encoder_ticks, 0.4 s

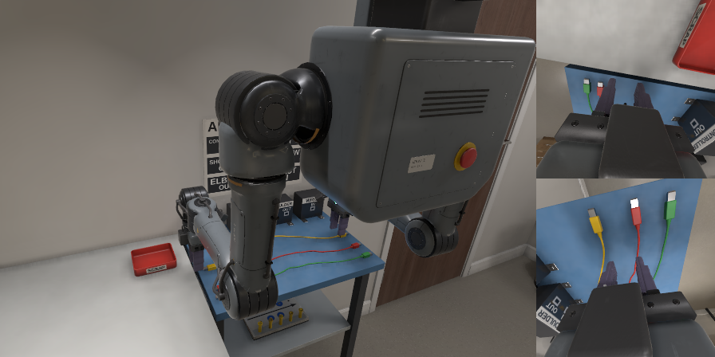R joints -3 -1 3 100 -5 -97 91, 414 -255 78, 0 0 -100, -100 0 0, 36. L joints -3 0 2 100 -1 -97 89, 413 260 78, 0 0 -100, 100 0 0, 36. Torso joints 672. Base. Camera -410 451 723, 82 -41 -40, -43 -90 5
2013,2039,2083,3186,1993,945,3089,36,2012,2048,2069,3186,2038,944,3062,36,672,0,0,2048

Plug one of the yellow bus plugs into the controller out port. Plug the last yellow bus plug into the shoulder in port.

2010,2037,2081,3187,1993,945,3090,36,2009,2050,2070,3189,2038,943,3060,36,672,43,-61,2047
